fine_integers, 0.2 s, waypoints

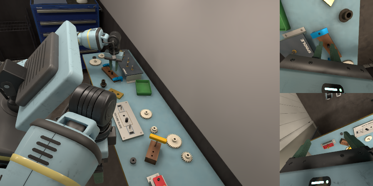R 377 -210 309, 0 0 -100, 0 100 0, 110. L 484 515 89, 0 0 -100, -95 31 0, 25. Base. Camera 390 -459 777, 22 71 -67, 98 -19 11
37738,-21033,30870,12,31409,1,11000,48351,51503,8859,18382,-25412,-3,2457,0,0,0

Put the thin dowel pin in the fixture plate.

37746,-21043,30865,14,31411,-6,11000,48143,53922,7647,18470,-25363,-16,2457,-7,11,0
